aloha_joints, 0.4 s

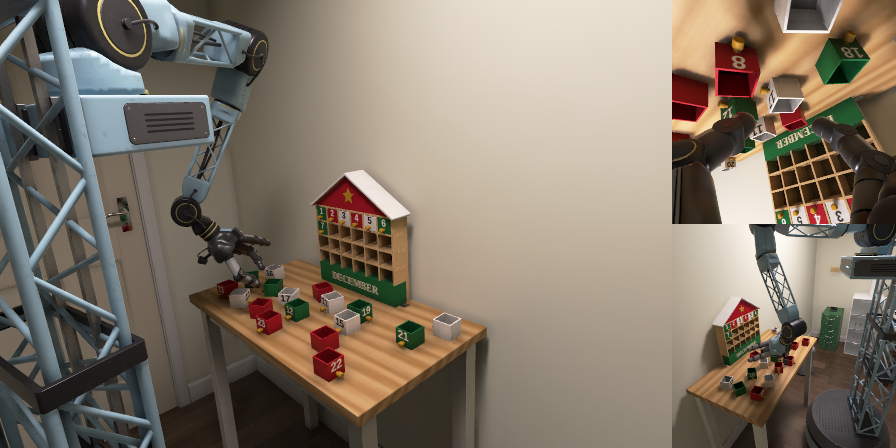R joints -17 81 24 116 60 -67 -63, 516 201 122, 50 -37 -79, 81 53 26, 60, tips 0 -43 176, 30 125 157, 0 41 178, -30 124 157. Torso joints 858. Camera -294 -697 562, 78 57 -25, 57 -82 -7
[-0.303, 1.417, 0.420, 2.033, 1.045, -1.167, -1.092, 0.39, 0.000, -0.043, 0.176, 0.030, 0.125, 0.157, 0.000, 0.041, 0.178, -0.030, 0.124, 0.157, 0.858]

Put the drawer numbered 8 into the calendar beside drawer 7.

[-0.302, 1.477, 0.468, 2.004, 1.151, -1.196, -1.009, 0.40, 0.000, -0.043, 0.176, 0.030, 0.125, 0.157, 0.000, 0.041, 0.178, -0.030, 0.124, 0.158, 0.857]
